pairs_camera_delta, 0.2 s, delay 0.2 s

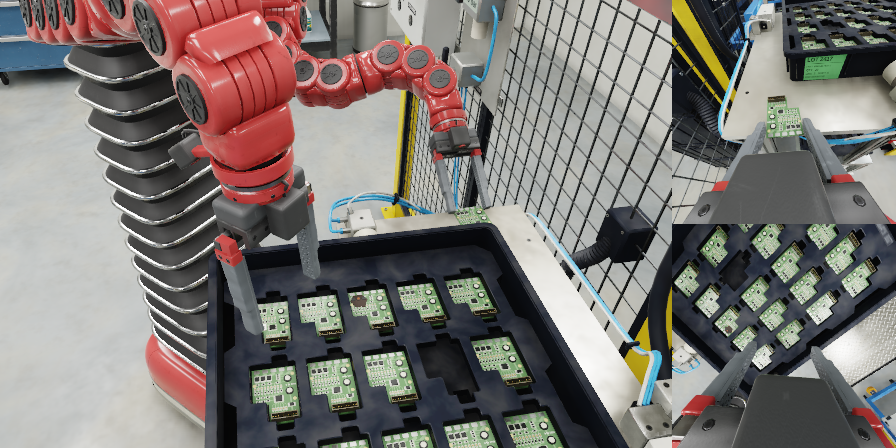R -54 71 568, 10 78 62, -60 55 -59, 80. L 236 -35 979, 16 95 -27, -98 13 -15, 54. Camera 1618, 0 -77 -64

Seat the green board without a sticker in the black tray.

R: position x=+0 y=+0 z=+0 | L: position x=+0 y=-32 z=-35 rotation rx=+0.0 ry=+0.1 rz=+0.0 grip=-10
